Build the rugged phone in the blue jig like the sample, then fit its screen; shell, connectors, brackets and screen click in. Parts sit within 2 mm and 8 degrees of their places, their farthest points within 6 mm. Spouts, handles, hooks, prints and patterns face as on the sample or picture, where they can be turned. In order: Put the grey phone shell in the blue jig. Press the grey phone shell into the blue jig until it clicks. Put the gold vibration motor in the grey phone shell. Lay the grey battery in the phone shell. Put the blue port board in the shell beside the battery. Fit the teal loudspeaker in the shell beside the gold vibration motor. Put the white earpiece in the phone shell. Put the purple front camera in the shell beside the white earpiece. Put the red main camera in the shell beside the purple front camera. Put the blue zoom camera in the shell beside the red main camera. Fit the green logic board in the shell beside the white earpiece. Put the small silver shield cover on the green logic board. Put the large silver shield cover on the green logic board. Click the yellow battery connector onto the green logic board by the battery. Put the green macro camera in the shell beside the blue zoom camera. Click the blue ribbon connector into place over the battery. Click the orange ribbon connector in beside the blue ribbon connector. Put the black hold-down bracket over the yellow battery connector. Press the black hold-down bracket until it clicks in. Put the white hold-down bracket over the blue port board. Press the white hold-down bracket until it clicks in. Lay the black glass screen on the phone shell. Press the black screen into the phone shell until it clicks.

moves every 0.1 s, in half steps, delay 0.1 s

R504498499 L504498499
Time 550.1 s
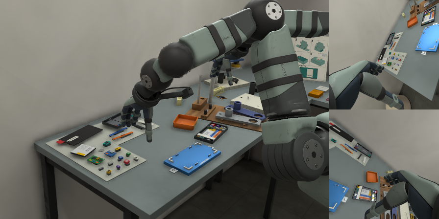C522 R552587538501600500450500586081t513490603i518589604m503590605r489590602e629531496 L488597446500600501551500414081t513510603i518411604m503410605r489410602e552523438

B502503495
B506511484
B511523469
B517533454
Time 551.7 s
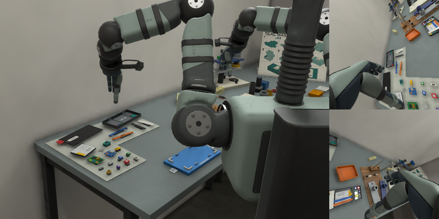C522 R561587564501600500491500600081t513490603i518589604m503590605r489590602e614531494 L465596508501600500510500400081t513510603i518411604m503410605r489410602e520522473

hold
hold
hold
hold
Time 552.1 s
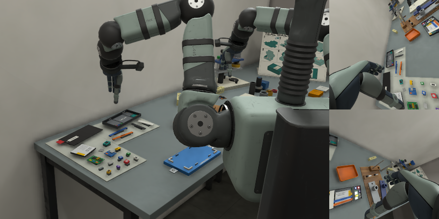C522 R561587564501600499491501600081t513490603i518589604m503590605r489590602e613531494 L464597508501600500510500400081t513510603i518411604m503410605r489410602e519523474

hold
hold
hold
L498502500
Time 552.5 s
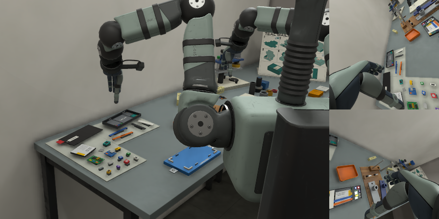C522 R561587564501600500491500600081t513490603i518589604m503590605r489590602e614531494 L465596508501600500510500400081t513510603i518411604m503410605r489410602e520523474

L495508503496500501500
L488514511491500504500e495508512
L482524519485500508500e494510516
L476532529482500511500e489516523
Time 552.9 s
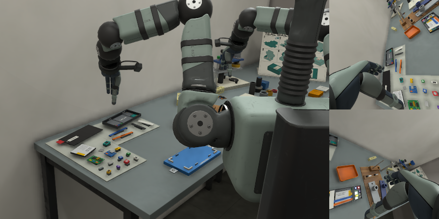C522 R561587564501600500491501600081t513490603i518589604m503590605r489590602e613531494 L462599510499600495510496401081t513510603i518411604m503410605r489410602e519523475

L469540541479500514500e487520530
L466544554479500515500e483526533
L467548568482500519500e482530535
L471548583484500520500e481534540
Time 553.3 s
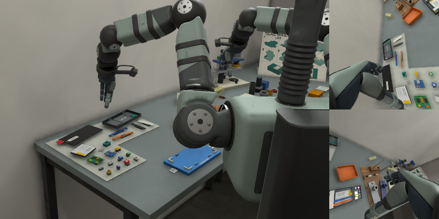C522 R561587564501600500491501600081t513490603i518589604m503590605r489590602e613531494 L454609520489597479511481403081t513510603i518411604m503410605r489410602e516528481

L478546596491498521500e481538542
L488546610497494521500e481544542
L501544619503490520500e481548540
L512538623510486516500e481550538
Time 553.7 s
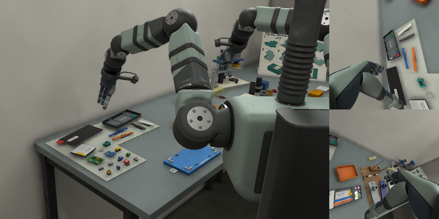C522 R561587564501600500491500600081t513490603i518589604m503590605r489590602e614531494 L449620542475593472517476404081t513510603i518411604m503410605r489410602e511536489

L522530620517482512500e480552536
L530520612523478509500e483552533
L533514599525472502500e483552531
L531506583526466498500e484552529
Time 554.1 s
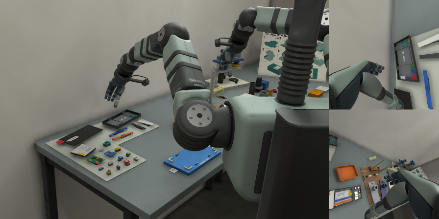C522 R561587564501600500491500600081t513490603i518589604m503590605r489590602e614531493 L454627569471594480533490406081t513510603i518411604m503410605r489410602e507546497

L526502564527460493500e485552524
L519500545524458488500e486550520
L513500528521458486500e488548517
L507500513519458485500e489544515
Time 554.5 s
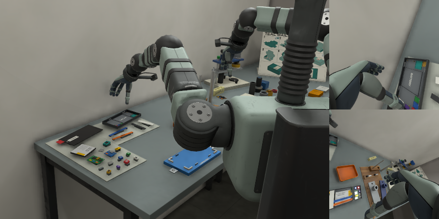C522 R561587564501600500491501600081t513490603i518589604m503590605r489590602e614531494 L459628583483598490560503420081t513510603i518411604m503410605r489410602e504556502

L503502503517460484500e491540513
L501502496513464485500
L500502490509470487500e496528509
L500502490506478490500e496528507
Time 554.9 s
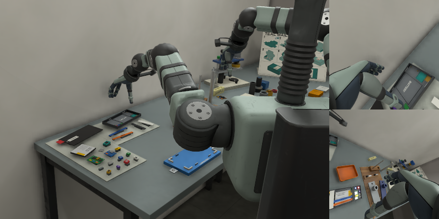C522 R561587564501600500491500600081t513490603i518589604m503590605r489590602e614531493 L460629585496600499581502441081t513510603i518411604m503410605r489410602e502563504

L500502490502486493500e500524508
L500500494501492498500
hold
hold
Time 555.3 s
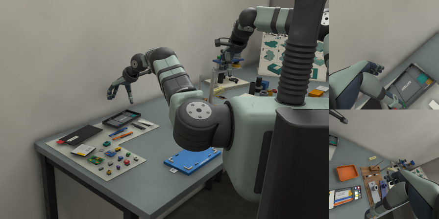C522 R561587564501600500491501600081t513490603i518589604m503590605r489590602e614531493 L460630584501600501586500449081t513510603i518411604m503410605r489410602e500566504

hold
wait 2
L504496493
L506494492
hold
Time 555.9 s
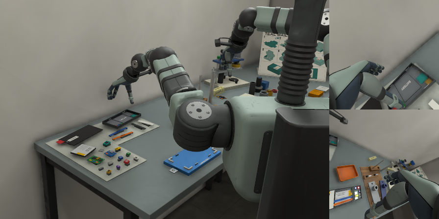C522 R561587564501600500491501600081t513490603i518589604m503590605r489590602e614531493 L460629584501600501586500449081t513510603i518411604m503410605r489410602e500566504

L503498495
hold
hold
L501508496
L501526496
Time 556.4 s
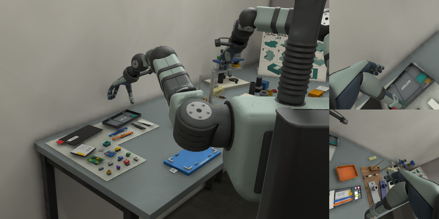C522 R561587564501600500491501600081t513490603i518589604m503590605r489590602e614531493 L460629583500600501586500449081t513510603i518411604m503410605r489410602e500565504

L501544498
L501556498
L501550498
L501536496
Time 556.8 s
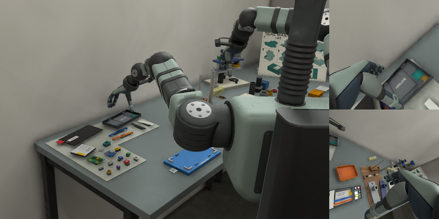C522 R561587564501600500491501600081t513490603i518589604m503590605r489590602e614531493 L460640583501600500586500449081t513510603i518411604m503410605r489410602e500570505

L501518496502500501500
L503504495
hold
hold
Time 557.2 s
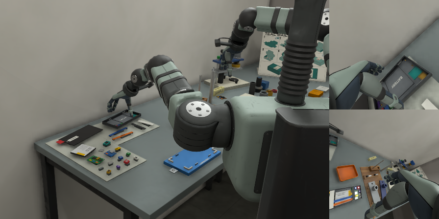C522 R561587564501600500491500600081t513490603i518589604m503590605r489590602e614531493 L460644584500600501586501449081t513510603i518411604m503410605r489410602e499572505

hold
L503506497498502500500
L505514497496502501500
L505516495
L505516495498502500500
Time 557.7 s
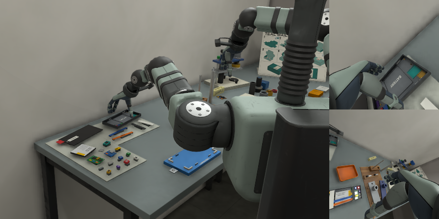C522 R561587564501600500491500600081t513490603i518589604m503590605r489590602e614531493 L460646583500600500585500448081t513510603i518411604m503410605r489410602e500574506

L503516495
L501514498
L501506498
hold
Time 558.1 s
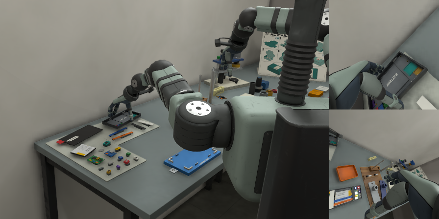C522 R561587564501600500491501600081t513490603i518589604m503590605r489590602e614531493 L460650583500600499585499447081t513510603i518411604m503410605r489410602e500577506

hold
hold
Lt500497501i500503501m500503500r500504500
Lt500495501i500505501m500505500r500505500
Lm500505500r500505500
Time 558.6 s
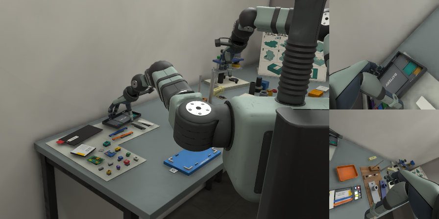C522 R561587564501600500491501600081t513490603i518589604m503590605r489590602e614531493 L460650583500600499585500447081t513509604i518413605m503412605r490412602e500577507

Lt500501500i500505500m500505500r500505500
Li500499500m500505500r500505500
Li500499500m500505500r500505500
Lt500497501m500500501r500505500
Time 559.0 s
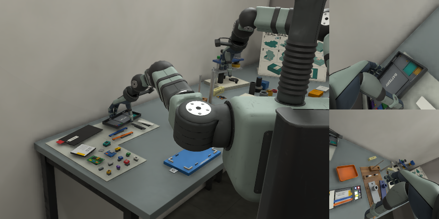C522 R561587564501600500491501600081t513490603i518589604m503590605r489590602e614531493 L460650583500600499585499447081t513510603i518415605m503418605r490418602e500577507

Lt500483503i500509501m500502500r500501500
Lt500471504i500516502m500506500r500504500
Lt501462501i499519501m500510499r500506501
Lt501464501m500511500r500507501
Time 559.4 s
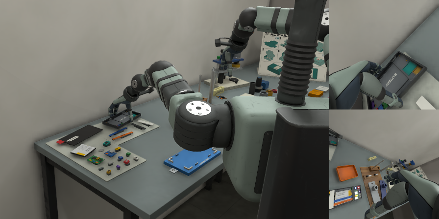C522 R561587564501600500491500600081t513490603i518589604m503590605r489590602e614531493 L460650583500600499585499447076t513507604i518418606m503418605r489419602e500577507

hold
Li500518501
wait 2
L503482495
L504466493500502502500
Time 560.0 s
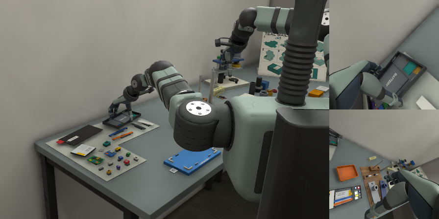C522 R561587564501600500491501600081t513490603i518589604m503590605r489590602e614531493 L460650583500600499585499447075t513506605i518419606m503419605r489419602e500577507

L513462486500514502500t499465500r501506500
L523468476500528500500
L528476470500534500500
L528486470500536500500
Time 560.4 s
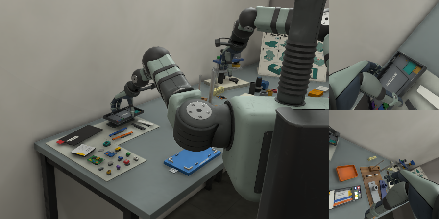C522 R561587564501600500491501600081t513490603i518589604m503590605r489590602e614531493 L463643580499600499576500436075t514506605i518419606m503419605r489419602e496566503

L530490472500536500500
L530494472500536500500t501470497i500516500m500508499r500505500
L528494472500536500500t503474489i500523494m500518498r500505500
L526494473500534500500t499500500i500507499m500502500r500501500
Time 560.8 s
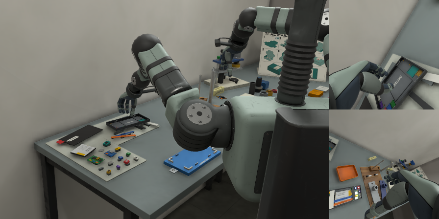C522 R561587564501600500491501600081t513490603i518589604m503590605r489590602e614531493 L469641574499600499556500417024t513470604i517439606m503430605r490426602e489555495

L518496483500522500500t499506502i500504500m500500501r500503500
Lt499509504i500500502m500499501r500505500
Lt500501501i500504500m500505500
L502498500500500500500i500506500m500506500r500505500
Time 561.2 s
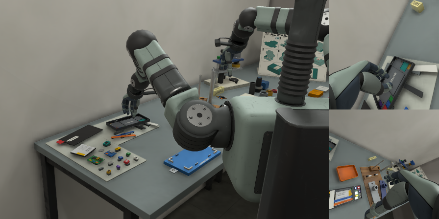C522 R561587564501600500491500600081t513490603i518589604m503590605r489590602e614531494 L472641571499600499544500410017t513471604i517448606m503435606r490431602e485552491

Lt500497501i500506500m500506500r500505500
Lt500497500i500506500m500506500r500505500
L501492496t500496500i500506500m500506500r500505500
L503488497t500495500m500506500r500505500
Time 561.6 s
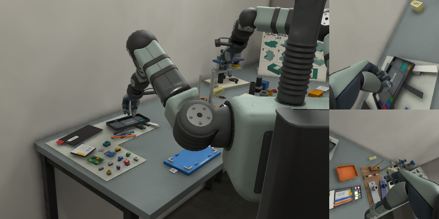C522 R561587564501600500491501600081t513490603i518589604m503590605r489590602e614531494 L472641571499600499544500410007t513468605i517455606m503443606r490436602e485552491

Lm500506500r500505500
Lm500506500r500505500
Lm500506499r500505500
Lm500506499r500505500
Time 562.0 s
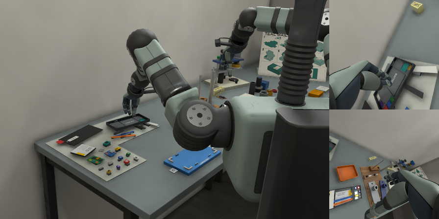C522 R561587564501600500491501600081t513490603i518589604m503590605r489590602e614531493 L472640571499600499544500410000t513465605i518456606m503450606r490443602e485551490

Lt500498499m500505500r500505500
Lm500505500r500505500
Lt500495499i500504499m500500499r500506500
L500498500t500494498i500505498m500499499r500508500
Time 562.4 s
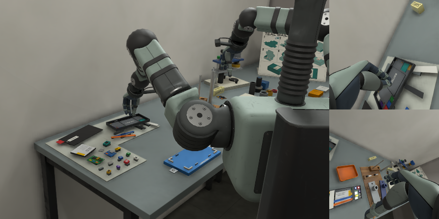C522 R561587564501600500491501600081t513490603i518589604m503590605r489590602e614531494 L472640571499600499544500410000t513465605i518456606m503457605r490449602e485551490

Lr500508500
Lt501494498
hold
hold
